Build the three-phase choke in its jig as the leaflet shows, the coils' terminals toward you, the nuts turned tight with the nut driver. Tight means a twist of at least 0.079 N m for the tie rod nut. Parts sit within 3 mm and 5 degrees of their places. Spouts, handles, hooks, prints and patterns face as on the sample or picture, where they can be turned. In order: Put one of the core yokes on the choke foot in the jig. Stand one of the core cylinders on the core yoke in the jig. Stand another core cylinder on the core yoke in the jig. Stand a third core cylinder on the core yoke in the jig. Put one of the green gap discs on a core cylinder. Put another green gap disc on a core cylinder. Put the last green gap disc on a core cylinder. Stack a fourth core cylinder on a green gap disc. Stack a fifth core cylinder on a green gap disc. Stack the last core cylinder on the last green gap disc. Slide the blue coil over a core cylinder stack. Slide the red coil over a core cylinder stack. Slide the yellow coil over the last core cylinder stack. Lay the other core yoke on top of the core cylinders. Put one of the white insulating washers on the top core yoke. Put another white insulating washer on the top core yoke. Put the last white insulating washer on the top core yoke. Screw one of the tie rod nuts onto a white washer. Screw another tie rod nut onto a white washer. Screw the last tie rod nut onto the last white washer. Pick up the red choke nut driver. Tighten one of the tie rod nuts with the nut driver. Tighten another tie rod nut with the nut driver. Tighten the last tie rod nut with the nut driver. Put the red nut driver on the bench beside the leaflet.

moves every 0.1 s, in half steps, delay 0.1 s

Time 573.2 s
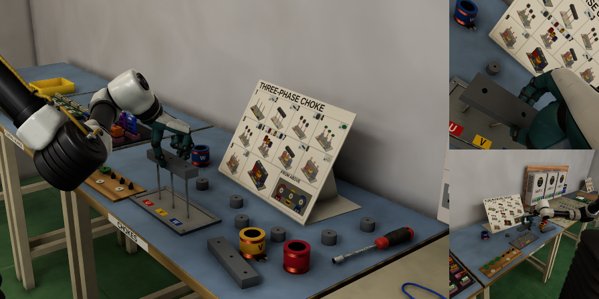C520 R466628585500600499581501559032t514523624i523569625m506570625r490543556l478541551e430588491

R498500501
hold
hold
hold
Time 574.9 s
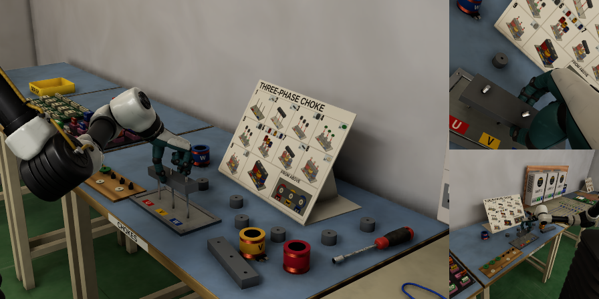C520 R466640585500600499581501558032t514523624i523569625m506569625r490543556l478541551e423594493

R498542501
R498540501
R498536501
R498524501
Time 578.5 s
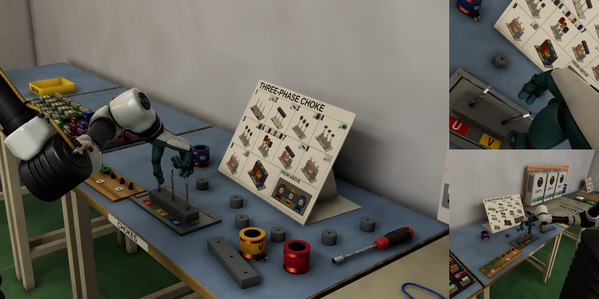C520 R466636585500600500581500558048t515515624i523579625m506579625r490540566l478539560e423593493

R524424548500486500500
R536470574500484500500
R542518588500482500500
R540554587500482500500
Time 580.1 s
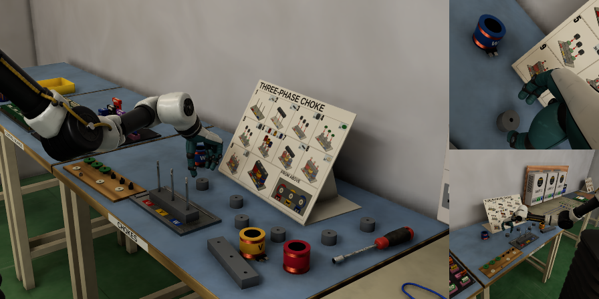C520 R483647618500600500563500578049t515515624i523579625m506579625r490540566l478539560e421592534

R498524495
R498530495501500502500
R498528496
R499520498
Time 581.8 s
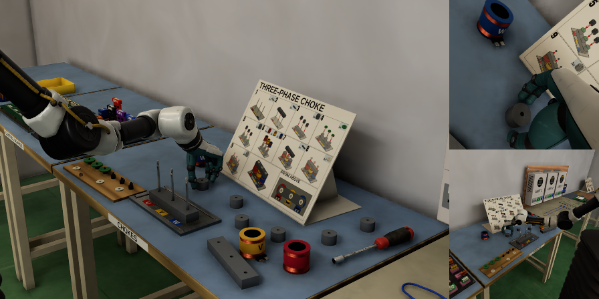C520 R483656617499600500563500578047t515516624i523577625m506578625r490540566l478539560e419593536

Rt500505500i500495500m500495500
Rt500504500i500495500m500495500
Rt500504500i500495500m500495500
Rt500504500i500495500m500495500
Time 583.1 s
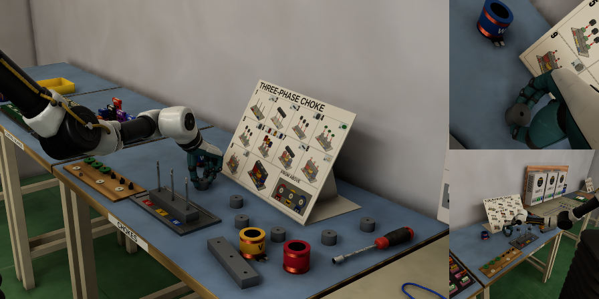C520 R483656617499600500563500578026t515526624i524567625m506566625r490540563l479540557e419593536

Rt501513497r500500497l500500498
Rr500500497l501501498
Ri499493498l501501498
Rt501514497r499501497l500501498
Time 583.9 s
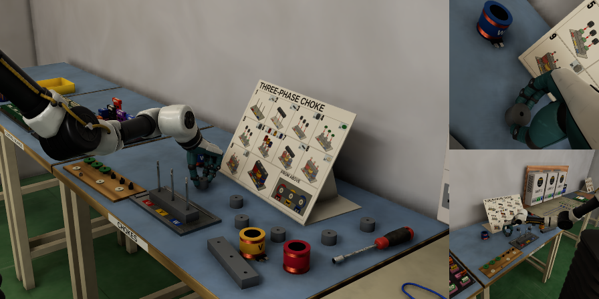C520 R483654617499600500563500578025t515526624i524566625m507566625r490541557l479541552e419593535

R481422482t502516496i499491498r500502499
R463412471m500493497
R448414458
R437422449500500500500
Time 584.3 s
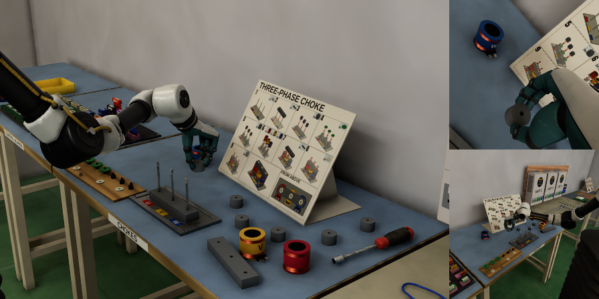C520 R479639614500600500563500578025t515526624i524567626m506565625r490543556l478542551e422594526

R431432446
R431444446
R438458451
R453474464
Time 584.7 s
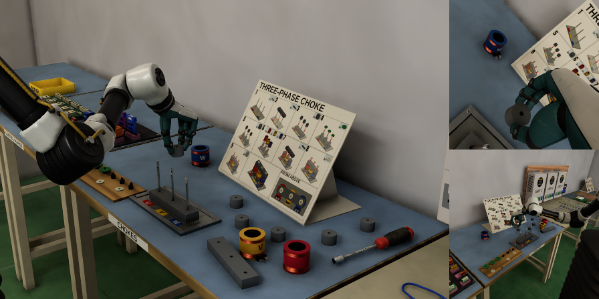C520 R466625604500600501563499578025t515526624i524566626m506565625r490543556l478542551e426594509

R470486478
hold
hold
hold
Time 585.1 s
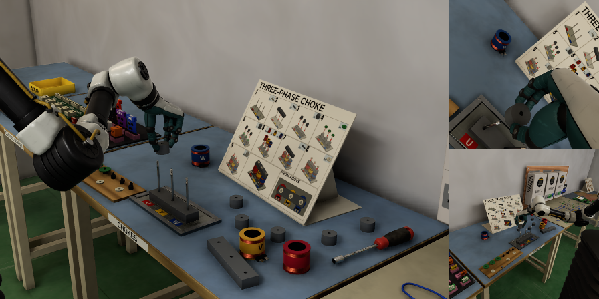C520 R460622598500600500563500578025t515526624i524566626m506565625r490543556l478542551e427592502

R496496502
R493502499
R486512498503500501500
R481518498505500502500
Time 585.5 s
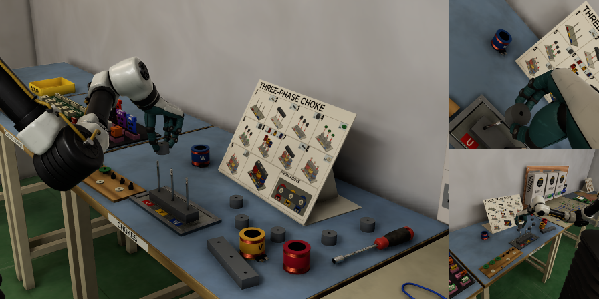C520 R459623598500600500563500578025t515526624i524566626m506565625r490543556l478542551e426593502

R483518497505500502500
R488514499503500503500
R494508501
R496506502
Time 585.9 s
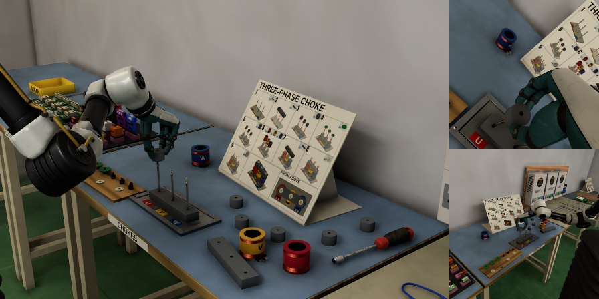C520 R457627598498600503563499578025t515526624i524566626m506565625r490543556l478542551e424594500

R498504501
R497502499
hold
hold
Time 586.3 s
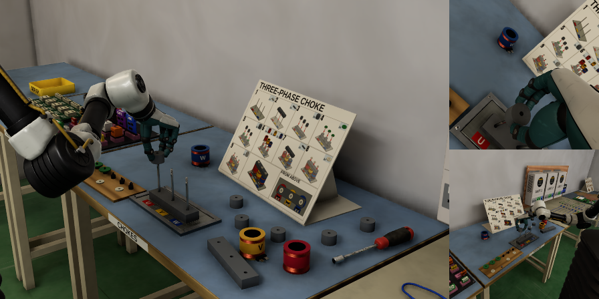C520 R456628598498600503563499578025t515526624i524566626m506565625r490543556l478542551e423595500

R498496501
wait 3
R499498503
hold
hold
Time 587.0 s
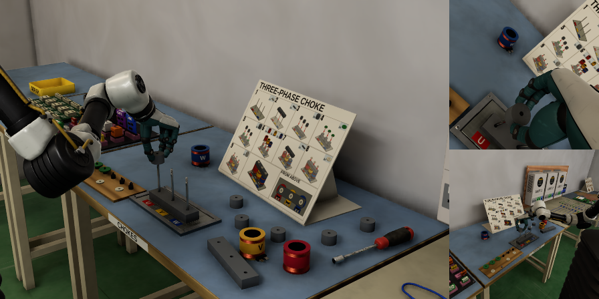C520 R456629598498600503563499578025t515526624i524566626m506565625r490543556l478542551e423595500

hold
R498508501
R498522501i498490497m500494498
R496536502
R496546502
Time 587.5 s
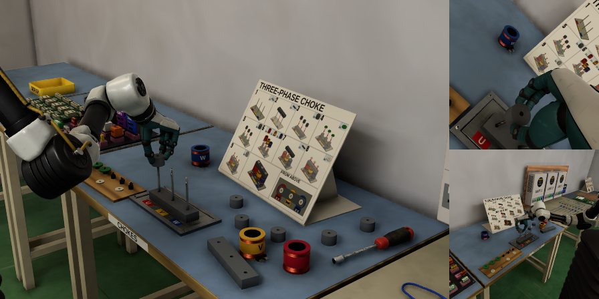C520 R456631598498600504563499578025t515526624i524566626m506565625r490543556l478542551e421596500

R498552501
R498548501
R498544501
R498540501
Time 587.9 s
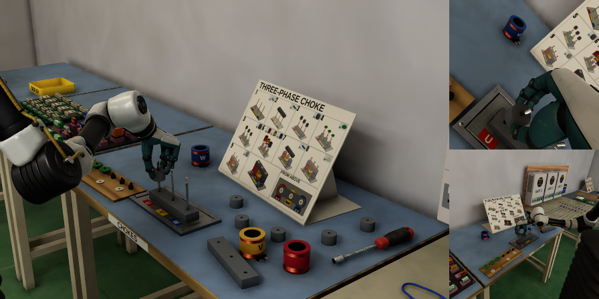C520 R456642598497600503563499578025t515526624i523566625m506565625r490543556l478542551e416599501

R498528501
R498516501
R498506501
hold
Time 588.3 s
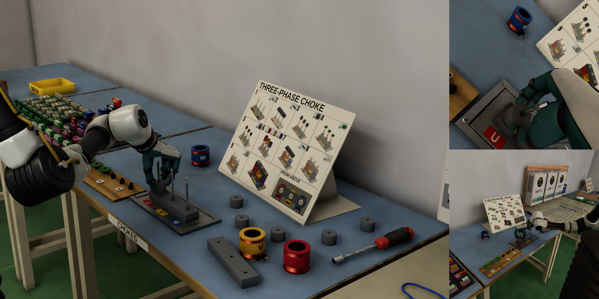C520 R456649598498600504563499578025t515526624i523566625m506565625r490543556l478542551e413601502

hold
Rt501509498i500495499m500497499
Rt500499500i500499500m500499500
Rt500498500i500502500m500502500
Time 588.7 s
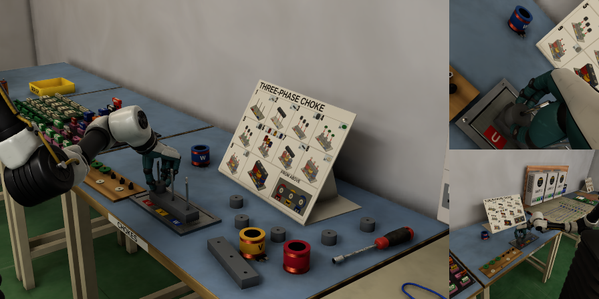C520 R456649598498600504563499578025t515525624i524566625m506565625r490543556l478542551e413601502

Rt500496500i499504500m500504500
Rt500495500i500508500m500509500r500499502l500499501
Ri500506500r500497503l500498504
Rt500498500r500498506l500499503
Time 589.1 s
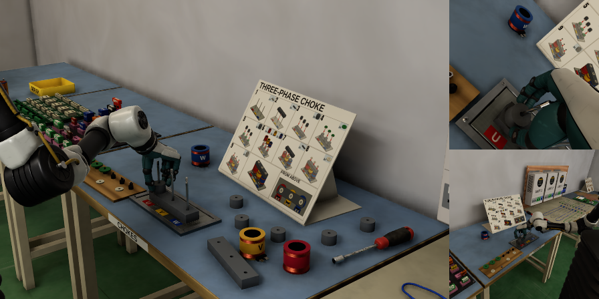C520 R456649598498600504563499578039t515519624i524573626m506573625r490541558l478541553e413601502

Rr500499504l501499506
Rt500501500l501499504
Rr500500502l501499504
Rr500500502
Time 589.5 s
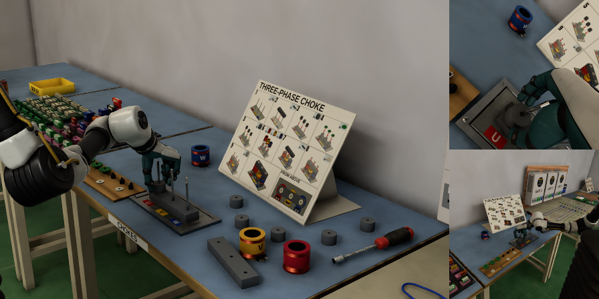C520 R456649598498600504563499578039t515520624i523574626m506574625r490540564l479539559e413601502

Rr500500502
Rr500500502
R498490501t500495500i500505500m500505500r500500502
R498474501
R498452501
R497434499
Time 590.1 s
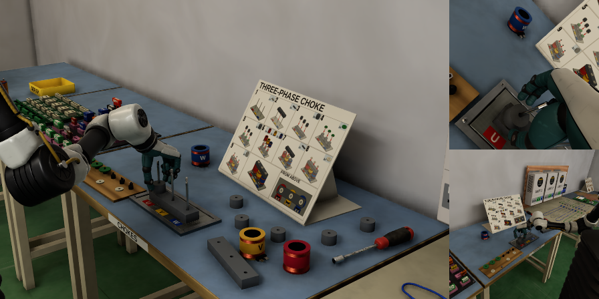C520 R456647598498600504563499578046t515516624i524578626m506578625r490540565l479539560e413601502

R502420499
R506412499
R525418497
R556436492497500499500
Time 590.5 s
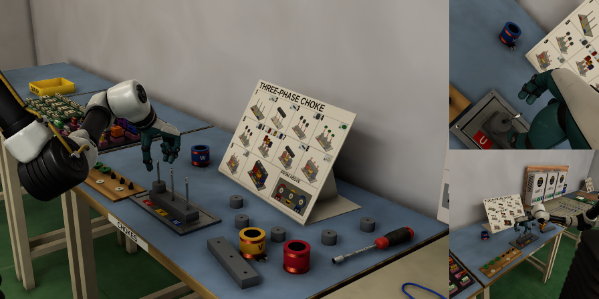C520 R458629598498600504563498578049t515515624i524579625m506579625r490540566l479539560e425593499

R582466487
R593498486497500499500
R595526486
R588542486499500498500
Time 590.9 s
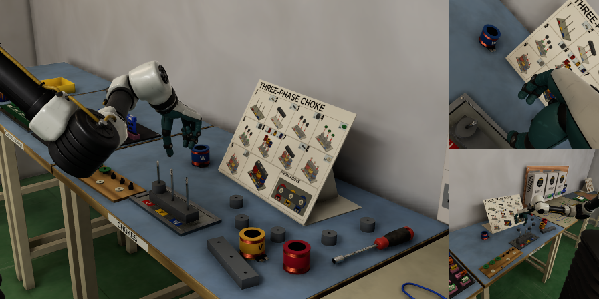C520 R473624595498600502563500578049t515515624i524579625m506579625r490540566l479539560e437583497

R584552486
R582558487499500498500
R576560488
R568562489498500496500
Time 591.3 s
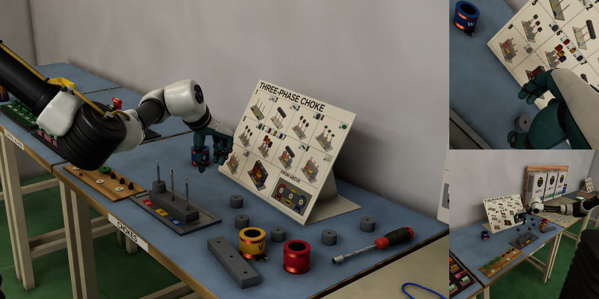C520 R491635592498600501563500578049t515515624i524579625m506579625r490540566l479539560e438582502

R555552490
R537538494
R519520498499500498500
R506508499
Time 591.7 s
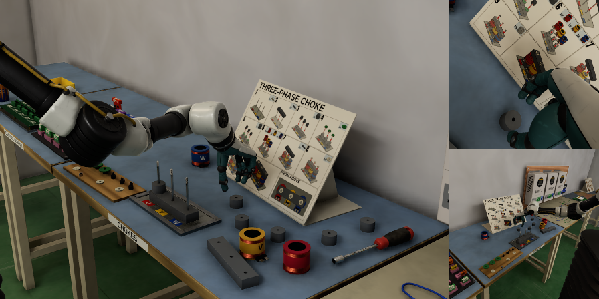C520 R504646590499600500563500578049t515515624i524579625m506579625r490540566l479539560e436584511

hold
hold
hold
hold
R497510497
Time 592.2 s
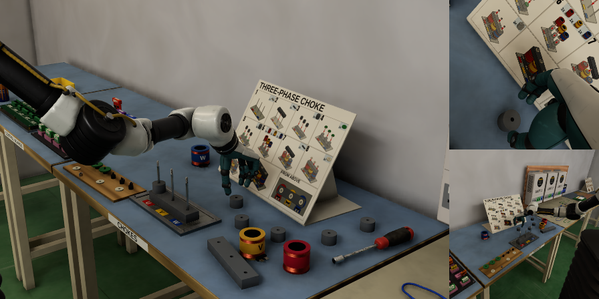C520 R505648590500600500563500578049t515515624i524579625m506579625r490540566l479539560e436585513

R498524495
R498530496
R497526499
R497520499
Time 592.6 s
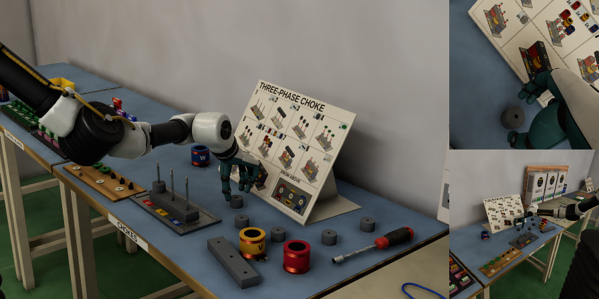C520 R505653590500600500563500578049t515515624i524579625m506579625r490540566l479539560e434586516

R497512499
R497504499
hold
hold
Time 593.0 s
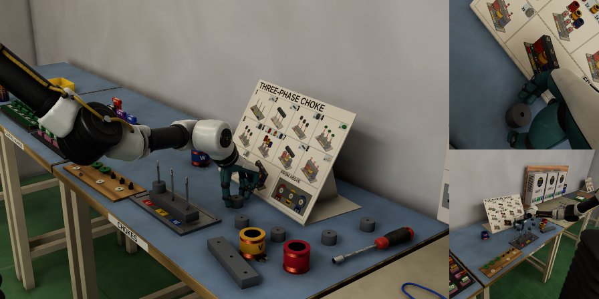C520 R505656590500600500563500578049t515515624i524579625m506579625r490540566l479539560e433587517

hold
hold
hold
R497494497
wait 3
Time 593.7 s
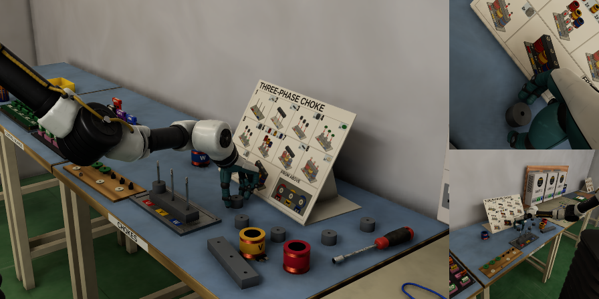C520 R505656590500600500563500578049t515515624i524579625m506579625r490540566l479539560e433587517

Rt500506500i500495500m500495500
hold
Rt500506500i500495500m500495500
Rt500504500i500495500m500495500
Rt500504500i500495500m500495500
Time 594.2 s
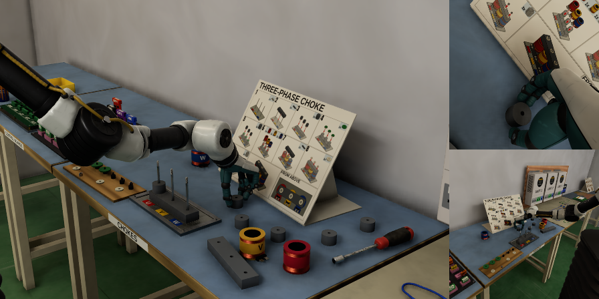C520 R505656590500600500563500578038t515521624i524574626m506574625r490540566l479539560e433587517

Rt500504500i500495500m500495500
Rt500504500i500494500m500495500
Rt500504500i500499500m500495500
Rt500499500m500495500
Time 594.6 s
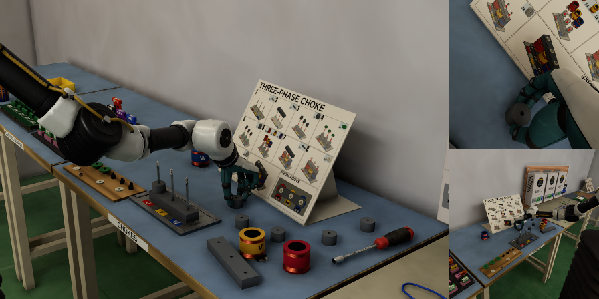C520 R505656590500600500563500578028t515525625i524568626m506568625r490540566l479539560e433587517

Rt501505499i500496499m500499499
Rt501512497i499493498m500496498r500500498l500500498
Rt501514497i499493499r500500497
Rr500500497l501500497
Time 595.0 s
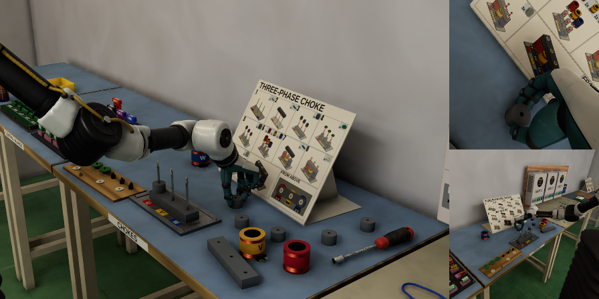C520 R505656589500600500563500578026t515525624i524567625m506566625r490540565l479539559e433587517

Ri499493498m500495498r500500497
Rt502513497i499492498r500500497l501501497
Rr500500497
Rt502514496r500500497l500500498
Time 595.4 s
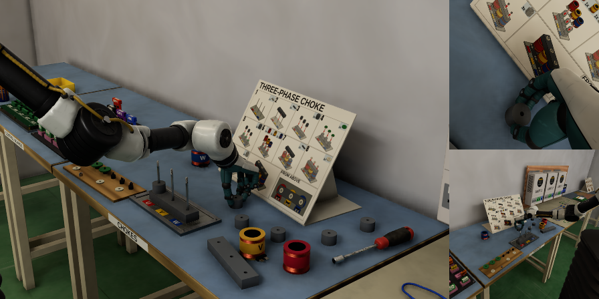C520 R505656589500600500563500578025t514526624i524567625m506566625r490540561l479539556e433587517

Rr500501497l500500498
Rl500500498
R497486499t502515496l500501498
R497470499i499491497m500494498r499501499
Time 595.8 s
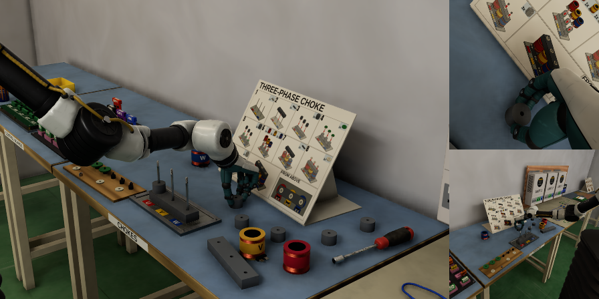C520 R505656589500600500563500578025t515526624i524567626m506566625r491541558l479540553e434587516

R493450499500502500500l500501499
R480434496500504500500r499501499l500501499
R459422492500510500500t502517496i499490498r500501499
R433420489500514500500r500502499
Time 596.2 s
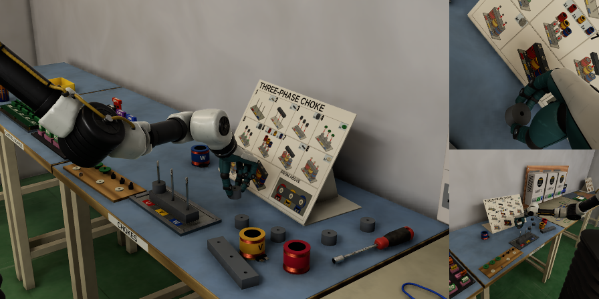C520 R504647589500600500564500577025t514526624i524567625m506566625r490542557l478541551e436585510

R413422487500516500500
R404426487500518500500m500493498
R406434486498518501500
R406440488499518503500
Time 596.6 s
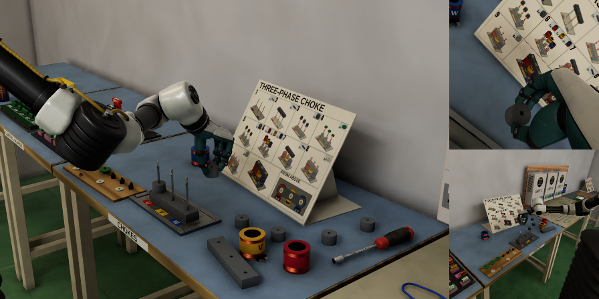C520 R488632587501600500572499569025t514527624i525567626m506566625r490543556l478541551e439579494

R420454488499516503500
R437470491498514501500
R463484495498510501500
R482492499
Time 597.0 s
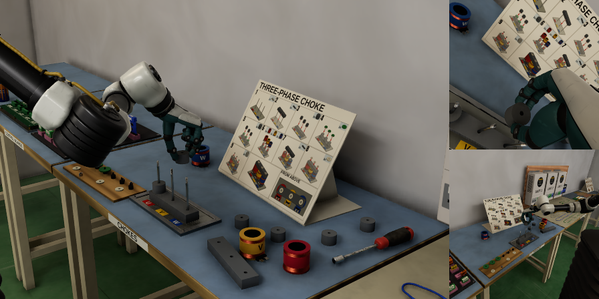C520 R471623584500600500580500560025t514527624i525567626m506566625r490543556l478541551e440576488

hold
Rt503517496i498489497
hold
hold
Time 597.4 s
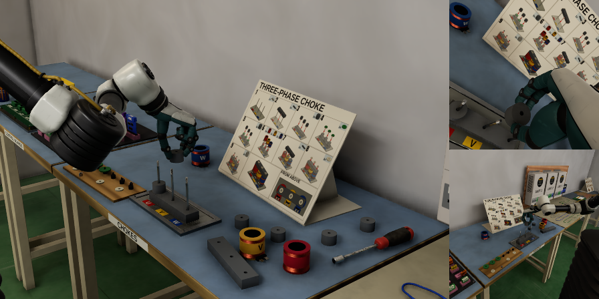C520 R469622584500600500581500559025t515527624i525567626m506566625r490543556l478541551e439577488

hold
R498500505
hold
hold
